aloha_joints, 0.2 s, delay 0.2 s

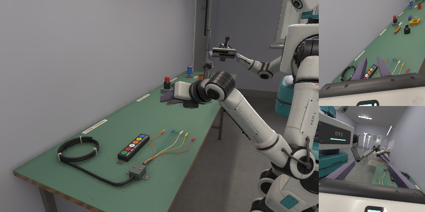R joints 43 35 -24 90 -46 90 -66, 412 -84 324, -34 94 -7, 94 34 7, 128. L joints -2 26 43 125 -108 83 -49, 467 384 222, 84 -37 -41, -51 -80 -31, 38. Torso joints 366. Base. Camera 97 982 467, 53 -77 -36, -83 -56 -2
[-0.031, 0.453, 0.750, 2.181, -1.888, 1.444, -0.855, 0.30, 0.758, 0.613, -0.412, 1.573, -0.811, 1.572, -1.156, 1.00, 0.366, 0.000, 0.000, 0.000]

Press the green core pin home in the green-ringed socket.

[0.041, 0.535, 0.528, 1.944, -1.819, 1.512, -1.036, 0.10, 0.758, 0.613, -0.412, 1.572, -0.812, 1.572, -1.157, 1.00, 0.366, 0.000, 0.000, 0.000]
